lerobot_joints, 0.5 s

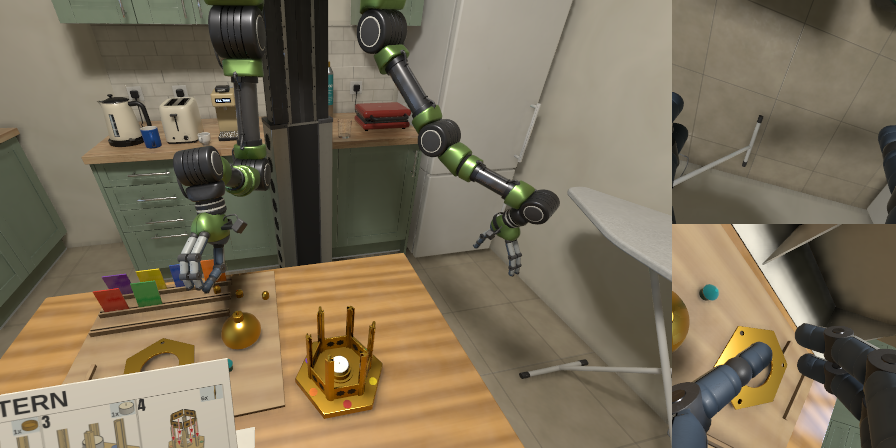R joints 30 2 121 11 -108 15, 525 -453 1042, 70 -40 -59, 36 -52 77, 16, tips 0 -17 146, 12 16 147, -12 16 147. L joints 18 37 40 -13 -116 -19, 568 399 839, 0 0 -100, -100 0 0, 126, tips 0 75 145, 12 -74 147, -12 -74 147. Torso joints 707. Base. Camera 1056 -428 1484, -75 38 -54, 45 89 1
{"right_j1.pos": 30.2, "right_j2.pos": 2.1, "right_j3.pos": 120.9, "right_j4.pos": 11.1, "right_j5.pos": -107.9, "right_j6.pos": 15.4, "right_grip.pos": 13, "right_thumb_x.pos": 0.0, "right_thumb_y.pos": -16.8, "right_thumb_z.pos": 145.7, "right_index_x.pos": 11.5, "right_index_y.pos": 16.0, "right_index_z.pos": 146.7, "right_middle_x.pos": -11.5, "right_middle_y.pos": 16.1, "right_middle_z.pos": 146.6, "left_j1.pos": 17.8, "left_j2.pos": 37.3, "left_j3.pos": 40.3, "left_j4.pos": -12.6, "left_j5.pos": -115.7, "left_j6.pos": -19.4, "left_grip.pos": 100, "left_thumb_x.pos": 0.0, "left_thumb_y.pos": 75.2, "left_thumb_z.pos": 145.4, "left_index_x.pos": 11.5, "left_index_y.pos": -74.1, "left_index_z.pos": 146.5, "left_middle_x.pos": -11.5, "left_middle_y.pos": -74.1, "left_middle_z.pos": 146.5, "t1.pos": 706.9, "forward.pos": 0.0, "left.pos": 0.0, "turn_left.pos": 0.0}

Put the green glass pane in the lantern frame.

{"right_j1.pos": 47.1, "right_j2.pos": -3.2, "right_j3.pos": 122.6, "right_j4.pos": 37.9, "right_j5.pos": -93.8, "right_j6.pos": 64.7, "right_grip.pos": 12, "right_thumb_x.pos": 0.0, "right_thumb_y.pos": -17.1, "right_thumb_z.pos": 144.9, "right_index_x.pos": 11.5, "right_index_y.pos": 16.1, "right_index_z.pos": 146.6, "right_middle_x.pos": -11.5, "right_middle_y.pos": 16.2, "right_middle_z.pos": 146.6, "left_j1.pos": 17.7, "left_j2.pos": 37.4, "left_j3.pos": 40.1, "left_j4.pos": -12.6, "left_j5.pos": -115.6, "left_j6.pos": -19.3, "left_grip.pos": 100, "left_thumb_x.pos": 0.0, "left_thumb_y.pos": 75.2, "left_thumb_z.pos": 145.4, "left_index_x.pos": 11.5, "left_index_y.pos": -74.1, "left_index_z.pos": 146.5, "left_middle_x.pos": -11.5, "left_middle_y.pos": -74.1, "left_middle_z.pos": 146.5, "t1.pos": 706.9, "forward.pos": 0.0, "left.pos": 0.1, "turn_left.pos": 0.0}
